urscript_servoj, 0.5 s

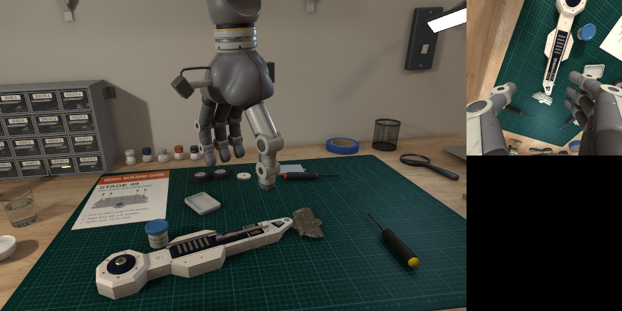R joints 6 36 5 94 -17 55 -87, 656 -20 203, 4 2 -100, 31 95 3, 98, tips 0 -67 176, 30 54 178, 0 54 178, -30 54 178. Torso joints 768. Camera 301 -308 396, 70 61 -37, 64 -77 -4
servoj([0.1056, 0.6281, 0.0872, 1.6480, -0.3016, 0.9616, -1.5121])
rq_move(91)
set_thumb([0.000, -0.067, 0.176])
set_index([0.030, 0.054, 0.178])
set_middle([0.000, 0.054, 0.178])
set_ring([-0.030, 0.054, 0.178])
set_torso([0.768])

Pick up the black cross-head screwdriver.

servoj([0.1067, 0.9054, 0.0272, 1.3012, -0.2810, 0.9814, -1.3787])
rq_move(155)
set_thumb([0.000, -0.048, 0.176])
set_index([0.030, 0.032, 0.178])
set_middle([0.000, 0.032, 0.178])
set_ring([-0.030, 0.032, 0.178])
